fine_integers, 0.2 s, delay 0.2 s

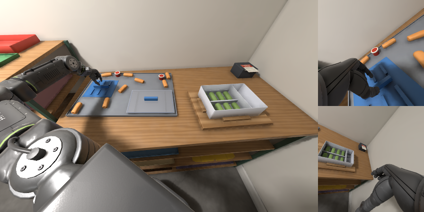R 399 -315 389, 0 0 -100, 100 0 0, 81, tips 13 -10 103, 18 89 104, 3 90 105, -11 90 102, -24 88 86. L 391 679 61, 9 -15 -98, -86 -51 0, 16, tips 12 -20 105, 13 -59 106, 5 -37 62, -8 -33 55, -18 -32 50. Base. Head 33 48. Camera 117 44 473, 56 36 -75, 54 -84 0
39867,-31539,38936,-22201,-22203,19,8060,1253,-1036,10329,1775,8898,10427,330,8962,10528,-1055,8990,10218,-2366,8784,8576,39130,67887,6090,26485,-15045,2336,1570,1246,-1952,10455,1262,-5898,10568,486,-3667,6171,-840,-3333,5521,-1767,-3235,4979,0,0,0,5729,8440

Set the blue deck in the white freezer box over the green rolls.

39852,-31513,38948,-22204,-22206,9,8060,1252,-1034,10329,1776,8898,10428,330,8961,10529,-1056,8989,10218,-2366,8784,8577,38781,68221,3337,26561,-14904,2346,1111,1253,-2215,10453,1271,-5607,10565,486,-3669,6274,-840,-3433,5471,-1771,-3275,4916,24,-3,-2,5725,8438
